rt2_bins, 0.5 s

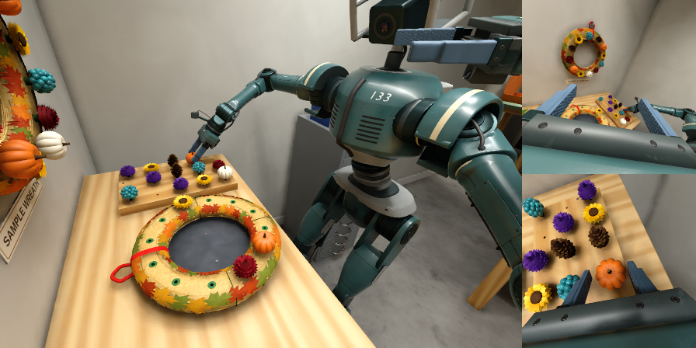R 482 -412 46, 64 -6 -77, -10 -100 0, 64. L 309 218 470, 71 -70 -7, -70 -71 12, 110. Base. Camera 649 443 473, -42 -75 -51, -89 46 5

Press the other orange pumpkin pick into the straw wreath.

0 128 128 117 128 128 128 214 128 128 128 128 128 128 0 128 128 128
